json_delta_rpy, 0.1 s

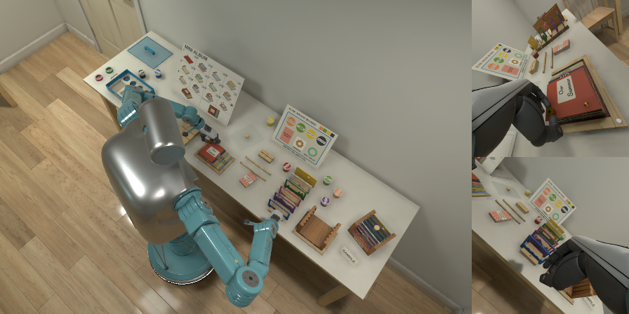R 329 -361 972, 0 0 -100, 95 30 0, 11, tips 15 33 125, 22 60 126, 4 60 125. L 373 214 829, -1 0 -100, -66 75 1, 10, tips 18 -29 106, 18 -65 108, 6 -44 74. Base. Camera -90 -664 2438, 28 40 -87, 82 -57 1

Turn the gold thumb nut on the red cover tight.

{"left": {"rotation": {"roll": 0.0, "pitch": -0.2, "yaw": 10.4}, "grip": 0.11}}
